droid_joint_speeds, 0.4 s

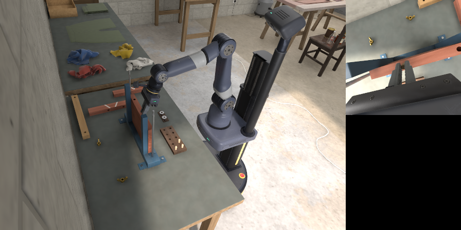R joints 0 19 81 -1 59 1, 556 0 1009, 35 -1 -94, -1 -100 0, 10. Torso joints 400. Base. Camera 841 846 1789, -35 -66 -67, -91 41 7

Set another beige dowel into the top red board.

[0.00, 0.02, 0.04, 0.00, -0.07, 0.00, 1.00, 0.000, 0.000, 0.000, 0.000]
